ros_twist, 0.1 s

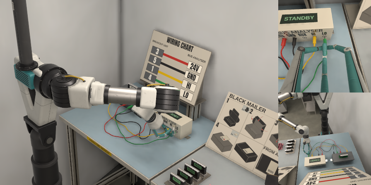R 579 -253 892, 63 -4 -78, -43 -84 -31, 13, tips 0 -5 196, 8 7 198, 20 -11 176. Camera -711 -1419 2122, 59 64 -49, 74 -67 1

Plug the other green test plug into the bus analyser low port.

twist: {linear: {x: 0.000, y: 0.000, z: 0.000}, angular: {x: 0.00, y: 0.00, z: 0.00}}
gripper: {position: 0.000}
thumb: {thumb_x: 0.000, thumb_y: 0.000, thumb_z: 0.000}
index: {index_x: 0.000, index_y: 0.000, index_z: 0.000}
middle: {middle_x: 0.000, middle_y: 0.000, middle_z: 0.000}
